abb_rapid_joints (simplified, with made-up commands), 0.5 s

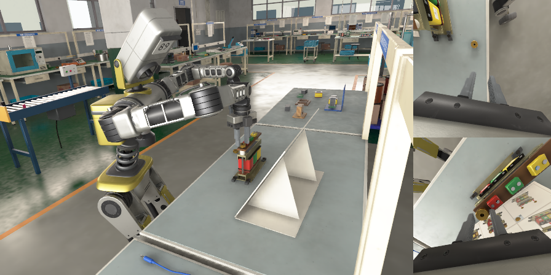R joints 105 6 -101 84 -74 83 -54, 430 40 172, 0 0 -100, 77 64 0, 34. L joints 122 77 -115 111 99 -94 88, 379 370 192, 0 0 -100, -82 57 0, 29. Torso joints 387. Base. Camera 468 -997 612, -16 91 -37, 99 15 -6
T_ROB_R: MoveAbsJ [104.8,5.7,-100.9,83.7,-74.3,82.6,-53.9], v10, fine, tool0;
T_ROB_R: g_MoveTo 34.1;
T_ROB_L: MoveAbsJ [122.3,76.8,-114.8,110.8,98.8,-93.8,87.9], v10, fine, tool0;
T_ROB_L: g_MoveTo 28.9;
Set_torso [386.7];
Set_base [0.0,0.0,0.0];

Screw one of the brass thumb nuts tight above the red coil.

T_ROB_R: MoveAbsJ [101.5,6.2,-96.8,83.7,-78.0,85.7,-120.9], v40, fine, tool0;
T_ROB_L: MoveAbsJ [122.2,76.9,-114.9,110.8,98.7,-93.7,87.9], v10, fine, tool0;
